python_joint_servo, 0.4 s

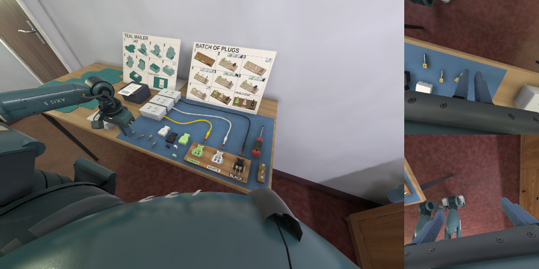R joints -6 111 12 126 110 -82 37, 329 -350 200, 0 0 -100, 0 -100 0, 110. L joints 102 95 -114 112 -96 79 21, 330 470 53, 0 0 -100, -5 100 0, 13. Torso joints 354. Base. Head 23 49. Camera 101 30 480, 61 26 -75, 39 -92 0
right.servo_j([-0.097, 1.937, 0.201, 2.194, 1.925, -1.436, 0.653])
right.gripper.move(0.110)
left.servo_j([1.778, 1.653, -1.992, 1.948, -1.669, 1.382, 0.362])
left.gripper.move(0.013)
torso.move(0.354)
base.move(0.000, 0.000, 0.000)
head.move(0.399, 0.849)

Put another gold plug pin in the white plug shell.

right.servo_j([-0.097, 1.936, 0.200, 2.195, 1.922, -1.434, 0.654])
left.servo_j([1.854, 1.667, -2.096, 1.866, -1.677, 1.351, 0.273])
torso.move(0.356)
head.move(0.397, 0.849)
